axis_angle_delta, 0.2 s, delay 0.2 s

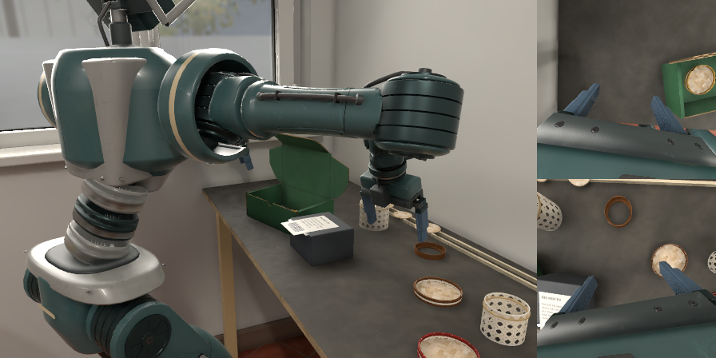R 359 -403 111, 30 -5 -95, -20 -98 -1, 110. L 541 177 126, 22 -18 -96, -58 -82 2, 90. Base. Camera -416 -701 454, 74 61 -29, 63 -78 -2

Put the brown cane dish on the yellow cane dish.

right position: -2.2 -8.1 -2.7; rotation: -0.64 0.61 -0.47 0.2; gripper: 11.0
left position: 0.0 0.0 0.0
base: 0.0 0.0 0.0
